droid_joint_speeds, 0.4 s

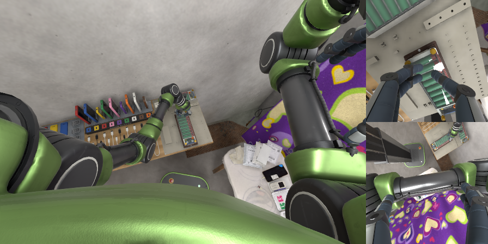R joints -3 76 130 -2 114 2, 270 -206 1622, 0 0 -100, 100 0 0, 126, tips 0 -75 146, 12 74 147, -12 74 147. L joints -8 15 69 40 -84 88, 539 88 923, -1 1 -100, -11 -99 -1, 15, tips 0 17 145, 12 -16 147, -12 -16 147. Torso joints 832. Base. Head 10 66. Camera 93 11 1814, 40 7 -91, 17 -99 0

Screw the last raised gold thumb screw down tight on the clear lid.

[0.00, 0.00, 0.00, 0.00, 0.00, 0.00, 0.00, 0.000, 0.000, 0.000, 0.000, 0.000, 0.000, 0.000, 0.000, 0.000, -0.04, -0.28, 0.36, -0.74, 1.09, 2.00, 0.88, 0.000, 0.000, 0.000, 0.000, 0.000, 0.000, 0.000, 0.000, 0.000, 0.000, 0.000, 0.000, 0.000, 0.00, 0.00]
